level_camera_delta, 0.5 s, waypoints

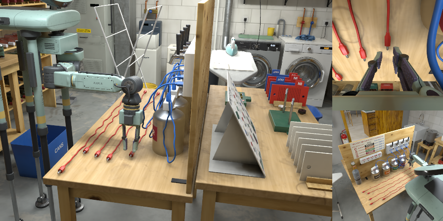R -125 600 1147, -2 99 -15, 99 0 -17, 28. Base. Camera 1458, 1 36 93, 100 -3 0

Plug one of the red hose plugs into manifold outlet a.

R506532536500501500500
